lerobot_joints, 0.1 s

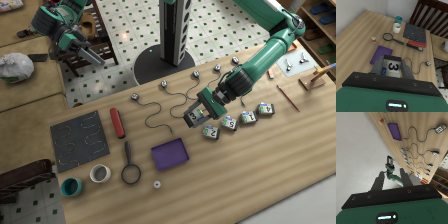R joints 52 9 -37 93 -96 72 -90, 606 111 311, -1 92 -40, -56 -34 -75, 45. L joints -12 71 15 109 -90 46 -19, 574 488 208, 70 -38 -60, -46 -89 3, 49. Torso joints 642. Camera 835 539 869, -33 -20 -92, -54 84 1
{"right_j1.pos": 52.0, "right_j2.pos": 9.4, "right_j3.pos": -37.4, "right_j4.pos": 92.6, "right_j5.pos": -95.9, "right_j6.pos": 71.8, "right_j7.pos": -90.1, "right_grip.pos": 41, "left_j1.pos": -12.4, "left_j2.pos": 71.1, "left_j3.pos": 14.6, "left_j4.pos": 108.7, "left_j5.pos": -90.2, "left_j6.pos": 46.4, "left_j7.pos": -19.1, "left_grip.pos": 45, "t1.pos": 641.8}

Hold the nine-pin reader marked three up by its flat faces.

{"right_j1.pos": 51.6, "right_j2.pos": 8.7, "right_j3.pos": -38.2, "right_j4.pos": 92.1, "right_j5.pos": -96.4, "right_j6.pos": 70.4, "right_j7.pos": -97.0, "right_grip.pos": 41, "left_j1.pos": -0.7, "left_j2.pos": 71.6, "left_j3.pos": 3.7, "left_j4.pos": 109.3, "left_j5.pos": -82.9, "left_j6.pos": 48.6, "left_j7.pos": -25.3, "left_grip.pos": 36, "t1.pos": 641.8}
